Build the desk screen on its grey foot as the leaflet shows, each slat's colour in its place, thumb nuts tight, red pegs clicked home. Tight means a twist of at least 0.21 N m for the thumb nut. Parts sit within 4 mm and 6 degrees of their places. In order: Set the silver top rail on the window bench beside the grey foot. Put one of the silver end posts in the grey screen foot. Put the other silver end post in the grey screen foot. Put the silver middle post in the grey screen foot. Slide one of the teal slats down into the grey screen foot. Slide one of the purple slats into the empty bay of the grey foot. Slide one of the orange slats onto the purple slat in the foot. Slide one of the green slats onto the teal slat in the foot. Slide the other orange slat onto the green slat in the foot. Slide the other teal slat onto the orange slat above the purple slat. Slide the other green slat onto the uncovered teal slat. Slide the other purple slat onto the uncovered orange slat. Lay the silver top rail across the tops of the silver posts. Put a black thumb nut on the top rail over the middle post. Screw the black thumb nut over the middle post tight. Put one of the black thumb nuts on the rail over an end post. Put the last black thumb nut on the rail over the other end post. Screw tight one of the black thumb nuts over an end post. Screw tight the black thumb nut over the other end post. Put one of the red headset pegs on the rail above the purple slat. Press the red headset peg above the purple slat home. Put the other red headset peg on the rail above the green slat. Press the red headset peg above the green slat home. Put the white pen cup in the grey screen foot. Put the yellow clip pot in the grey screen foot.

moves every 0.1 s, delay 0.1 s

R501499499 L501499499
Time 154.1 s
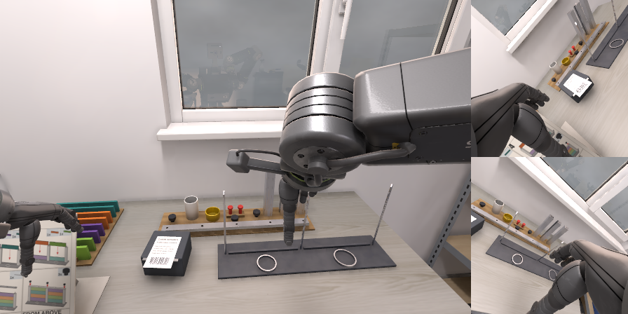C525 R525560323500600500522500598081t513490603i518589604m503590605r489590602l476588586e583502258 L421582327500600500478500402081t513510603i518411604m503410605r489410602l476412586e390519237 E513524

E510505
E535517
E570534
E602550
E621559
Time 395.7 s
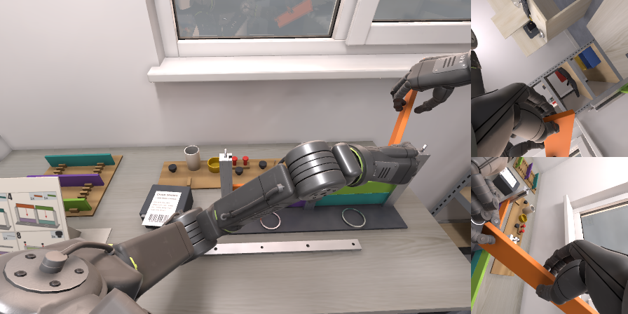C542 R589556348523589540415498553015t513524604i520553605m505552605r491534555l482532550e609537250 L576570329556518581417500556003t511468604i518453605m504453605r492464547l482465542e479610311 E532541

Rt499504500i500495500m500494500
Rt499505500i500494500m500494500
Rt500503500i500494500m500499499
Rt500502500i500496500m500498499
Rt501509497i499497498m500495497r500500499 L499499499500500500500
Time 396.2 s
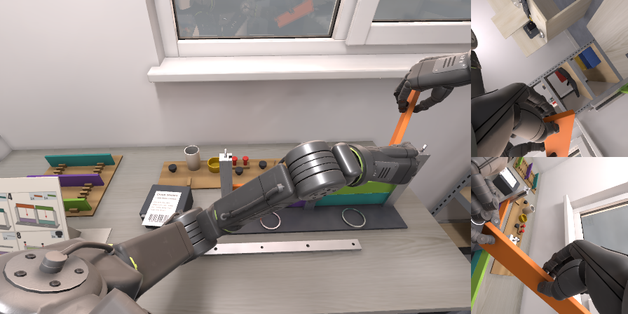C542 R589556348523589540415498553006t513528605i520547606m505547606r491534555l482532550e609537250 L576570329556518581418500557003t511468604i518453605m504453605r492464547l482465542e479610311 E532541

Rt501516494i498494496m499492496r500500498l500500498
Rt502521491i498492495m499490495
Rt502519492i498491496r500500497l501500498
Rl501501498
Rr500500498
Rr500500498l500500498 Lt501480491i499511495m500511494
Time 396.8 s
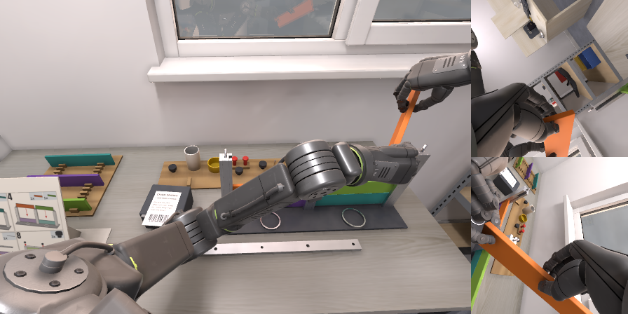C542 R589556348523589540415498553004t513530604i520546605m505546605r491534552l483533547e609537250 L576570329556518581418500557003t511468604i518453605m504453605r492464547l482465542e479610311 E532541

L500499500t499500500i500501500m500501500
Rr500500498l500500498 Lt500501500i500499500m500499500
Lt500501500i499498500m499498500
R499499499r500501498l500501498 Lt500500499i499497500m500498500
Lt500501500i500497500m500497500
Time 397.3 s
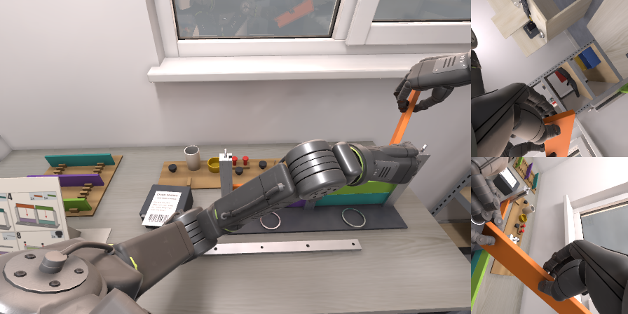C542 R589556348523589540415498553004t513530604i520546605m505546605r492534550l482533545e609537250 L576570329556518581418500557008t511471605i518451605m504451605r492464547l482465542e479610311 E532541

L496499496t501506500i501494500m500495500r500501503l500501503
L492497489t501505500m500496500
Rt501518493r500501499l500501499 L486496481t501503500i501498500m501497500r500502506l501502505
L482494475r500500504l500501502
R499501500500503502500 L478492485r500500503
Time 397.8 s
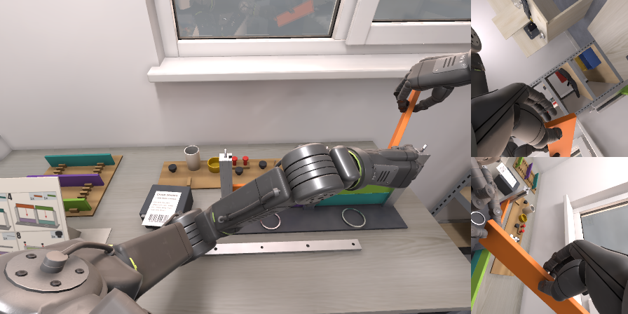C542 R589556348523589540415498553004t513530604i520546605m505546605r492535548l482534543e609537250 L574570325556518581418500557017t512476604i519446605m505446605r492466551l482467546e479611310 E532541

R500504502500507504500 L474491507501498499500i501500500r500500502l500500501
R501509505499513507500 L467490532502496498500e471497511
R502514508498520511500e500502500 L460491550503493498500r500500502e461495513
R502517510498525514500e500502501 L453491557504490498500r500500501l500500501e455494512
R503519511498528515500e500501501 L449493558504488498500l500500501e453493509
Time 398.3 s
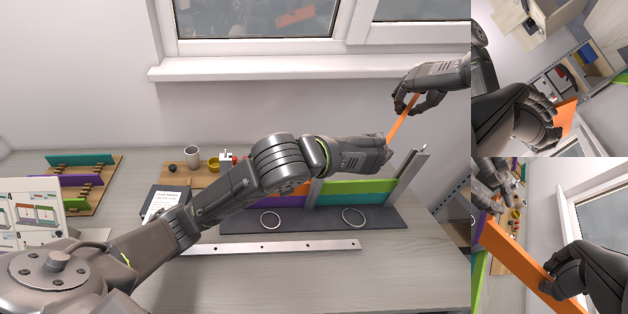C542 R589560350521591535425492566004t513530604i520546605m505546605r492535548l482535543e609538250 L561566334552515584415500553017t512476604i520446605m505446605r492465554l482467548e470611313 E532541

R503520511498529516500 L445496556503485499500r500501501l500500501e454495503
R504520511498530516500 L443500554502483499500l501500502e456498498
R504520512498530517500 L441504551502480500500e460501493
R504520512498530516500 L439508548501478500500
R504523511498528515500 L438511544500476500500
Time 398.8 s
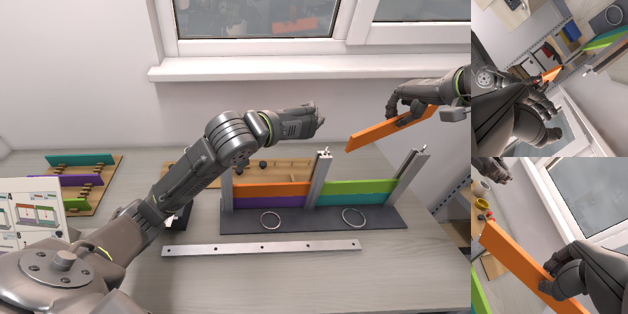C542 R591569355511596525463481591004t513530604i520546605m505546605r492535548l482535543e609538250 L538566357532511594405500532017t512476604i520446605m505446605r492466556l482467550e451609314 E532541

R503527508498524513500 L436514541499474500500
R502529505499517510500 L435518538499472500500e479511480
R501527502499510506500 L435520536498471500500e485514478
R500521500 L434523533497470500500e491515477
L434525531496469500500
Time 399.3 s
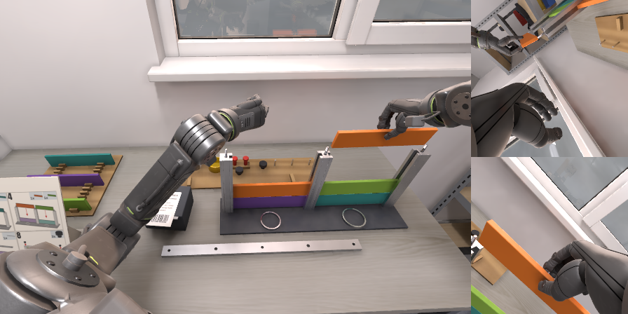C542 R592580358502598520492480598004t513530604i520546605m505546605r492535548l482535543e608541253 L510572375496513599400500496017t512476604i520446605m505446605r492466556l482467550e439612307 E532541

L433528528495468499500
R500500498 L433529526495468498500
L432530525494467498500
L433532523494467497500
L433533522494467496500
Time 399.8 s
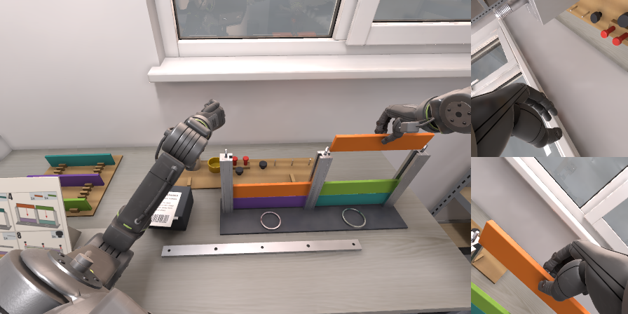C542 R592582358502598520493480598004t513530604i520546605m505546605r492535548l482535543e608542253 L480584387454520587411500454017t512476604i520446605m505446605r492466556l482467550e436617299 E532541

L433534520494468495500
L432535519493468494500
L432536518493468492500
L432537518493468491500
L433537517494469489500
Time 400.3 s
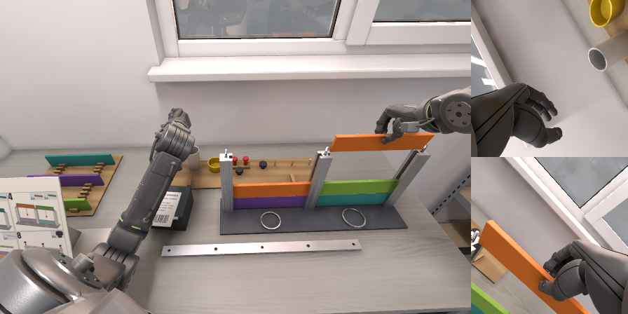C542 R592582358502598520493480598004t513530604i520546605m505546605r492535548l482535543e608542253 L451599396424532556441500419017t512476604i520446605m505446605r492466556l482467550e440620296 E532541

Ri498490496m500491496r500501499 L433538516494470488500
L433538516495471486500
L432539516495473485500
L432539516496474483500
L436537515497478481500
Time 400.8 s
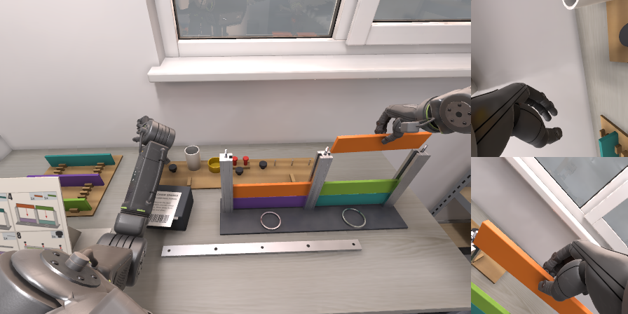C542 R592582358502598520493480598004t513530604i521546605m506546606r492536547l482535543e608542253 L421615402416551518479500402017t512476604i520446605m505446605r492466556l482467550e444618302 E532541

L442533513498481481500
L452529511499486483500
L462524508500491487500
L471521505500495491500
L478519501
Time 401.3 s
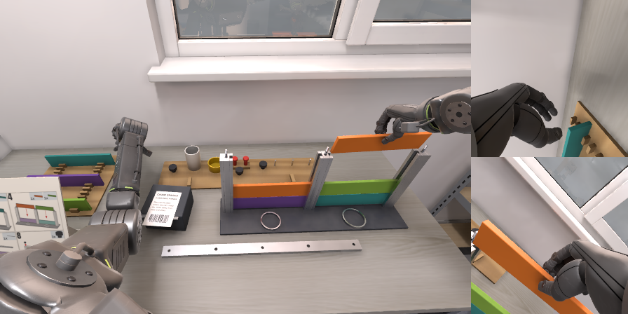C542 R592582358502598520493480598004t513530604i521546605m506546606r492536547l482535543e608542253 L400629407428569499502500400017t512476604i520446605m505446605r492466556l482467550e442609311 E532541

L482517499
L485516498
L488512498
hold
hold
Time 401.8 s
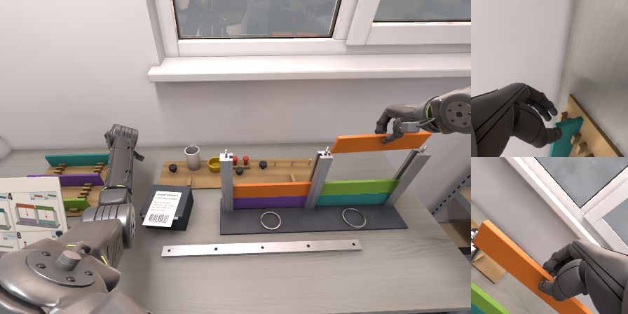C542 R592582358502598520493480598004t513530604i521546605m506546606r492536547l482535543e608542253 L393636407430572497503499400017t512476604i520446605m505446605r492466556l482467550e439607313 E532541

hold
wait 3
R501499498t502519493 L502499498
hold
hold
hold
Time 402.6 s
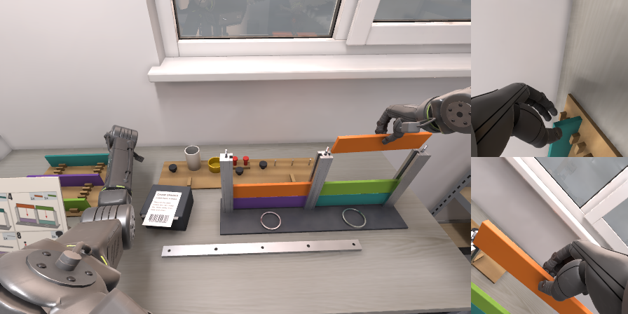C542 R592582358502598520493480598004t513530604i521546605m506546606r492536547l482535543e608542253 L393636407430571498503500400017t512476604i520446605m505446605r492466556l482467550e439607312 E532541

L500498498
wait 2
R500498498501501498500
R501498498503503496500
R501497498503504496500
R500497497503504496500
Rt503519492m498490495
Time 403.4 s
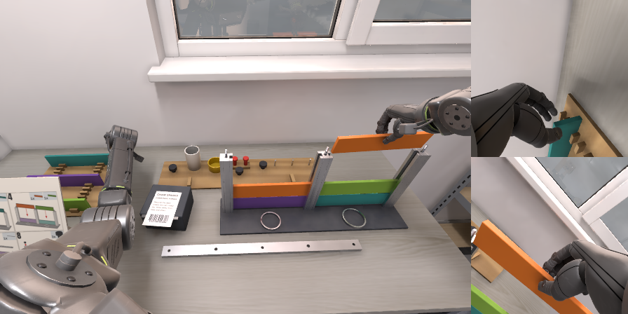C542 R593582358506597522495478597004t513530604i521546605m506546606r492536547l482535543e608541252 L393636407430571498503500400017t512476604i520446605m505446605r492466556l482467550e439607312 E532541

R500499498
hold
hold
hold
R500499498501498500500
R500500498501497500500
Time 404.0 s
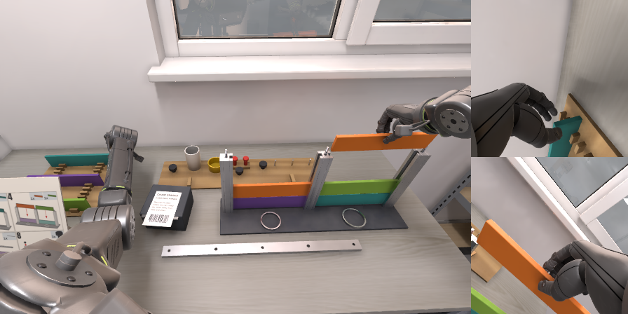C542 R593582358508597523496477597004t513530604i521546605m504546606r492536547l482535543e608540252 L393636407430571498503500400017t512476604i520446605m505446605r492466556l482467550e439607312 E532541

R500500498501497500500
R501500498501498500500
hold
hold
hold
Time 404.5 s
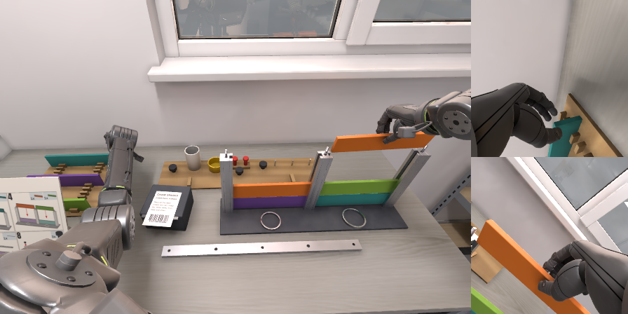C542 R593582358508597524493476597004t513530604i521546605m504546606r492536547l482535543e609541251 L393636407430571498503500400017t512476604i520446605m505446605r492466556l482467550e439607312 E532541

R499501499
R499503499500499500500
R499505499
R500506498
R500504496
R500503494
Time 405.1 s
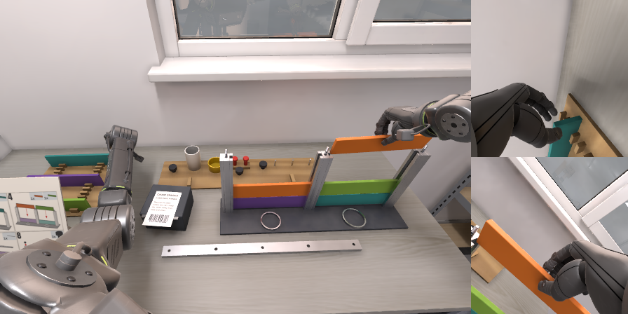C542 R593584358507597524492476597004t513530604i521546605m504546606r492536547l482535543e609542252 L393636407430571498503500400017t512476604i520446605m505446605r492466556l482467550e439607312 E532541

R499501494499500500500
R498501496498500500500
R496501499497500500500e494497506
R495501502497500501500
R497502502
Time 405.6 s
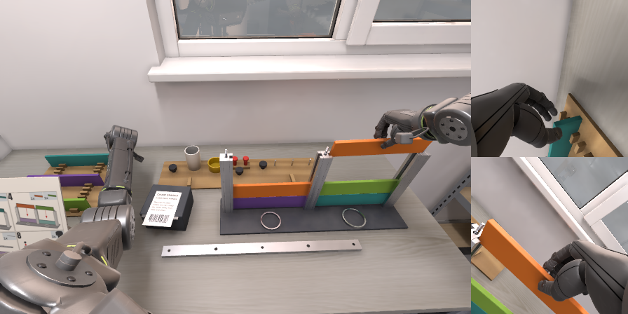C542 R592585357507597523492478597004t513530604i521546605m504546606r492536547l482535543e609542251 L393636407430571498503500400017t512476604i520446605m505446605r492466556l482467550e439607312 E532541

R500502501499500502500
R501503498499500502500
R501502497498500502500
R501502499495501501500
R500502501493501501500
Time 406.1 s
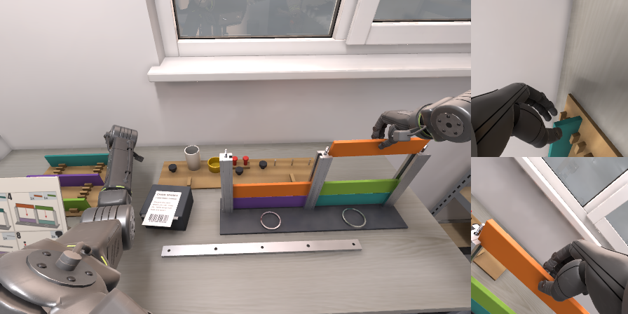C542 R592586358505598520493480598004t513529604i521546605m504546606r492536547l482535543e608542253 L392636407430571498503500400017t512476604i520446605m505446605r492466556l482467550e439607312 E532541

R501503504490500501500
R501504506488500501500
R501503504
R500501502495500500500
hold
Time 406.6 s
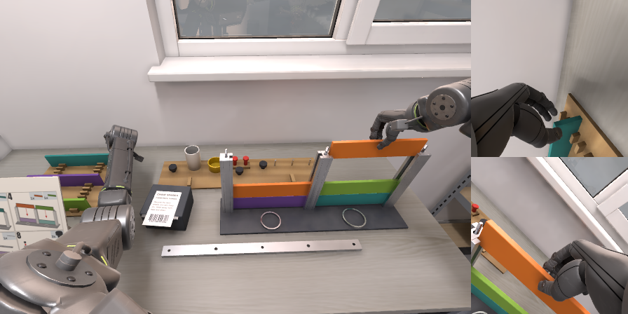C542 R592588359504600507493494600004t513529604i521546605m504546606r492536547l482535543e602544259 L393636407430571498503500400017t512476604i520446605m505446605r492466556l482467550e439607312 E532541

hold
Rt502519493i497489496
hold
R500504498
R500513498
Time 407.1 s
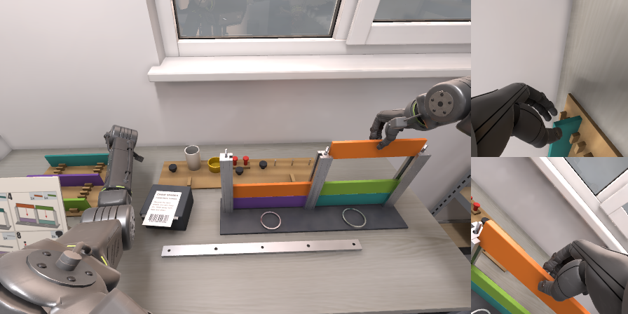C542 R592588360504600505493495600004t513529604i520546605m504545606r492536547l482535543e602544260 L393636407430571498503500400017t512476604i520446605m505446605r492466556l482467550e439607312 E532541

R500526497
R501539497
R501545498e499521504
R501545498e498520503
R500537498
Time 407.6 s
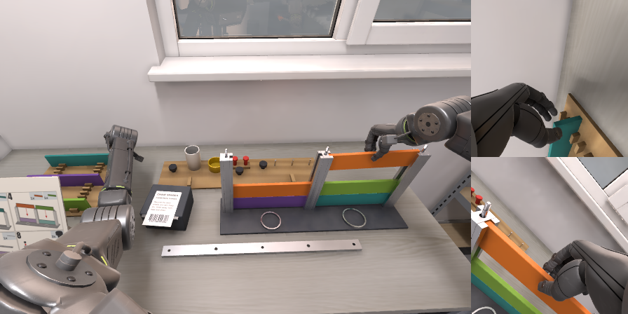C542 R592599359504600505493495600004t513529605i520545605m504545606r492536547l482535543e602549260 L393636407430571498503500400017t512476604i520446605m505446605r492466556l482467550e439607312 E532541

R500528497
R500517498
R500509498
hold
Rt501519492m500492496
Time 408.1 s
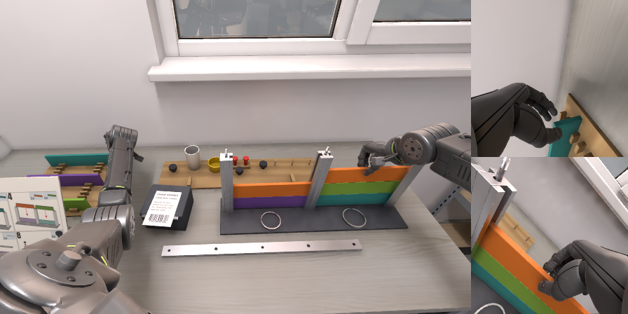C542 R592611359504600505493495600004t513529605i520545605m504545606r492536547l482535543e602554260 L393636407430571498503500400017t512476604i520446605m505446605r492466556l482467550e439607312 E532541

R500499498
hold
Rt501515495i498492497m500494497 L500499499
R500500498t500505499i499497499m500498499 L497501499
Rt500499500i500501500m500501500 L494504500501499499500
Rt500499500i500501500m500501500 L491507499
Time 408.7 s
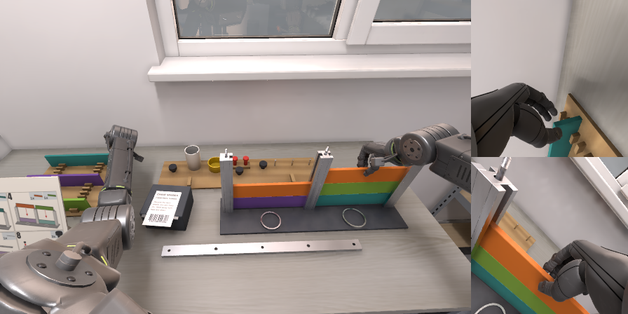C542 R592611359504600505493495600005t512528604i520546606m504546606r492536547l482535543e602554260 L392636407430571498503500400017t512476604i520446605m505446605r492466556l482467550e439607312 E532541

Rt500499500i500502500m500502500 L491508499
Rt500498500i500502500m500502500 L491508498
Rt500495500i500508500m500507500r500499501l500500501 L492507498
Rt500490500i500512500m500512500l501498502
Rt501493500r500498505l501498504
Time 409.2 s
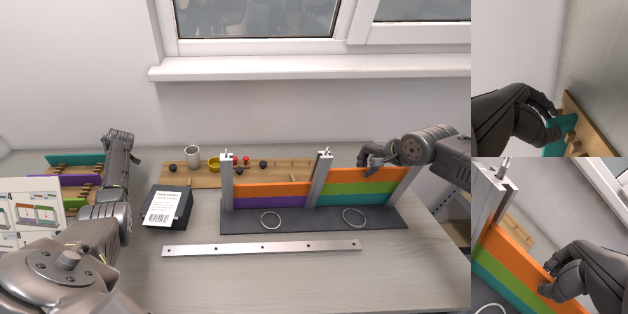C542 R592611359504600505493495600011t512525605i520549606m504549606r492536547l482535543e602554260 L389640407431572497504500400017t512476604i520446605m505446605r492466556l482467550e437605313 E532541

Rm501507500r500499503l500499503
Rr500499506l500500502
Rl500501503
hold
Rt500501500r500500502 L500499499t500495500i500504500m500505500
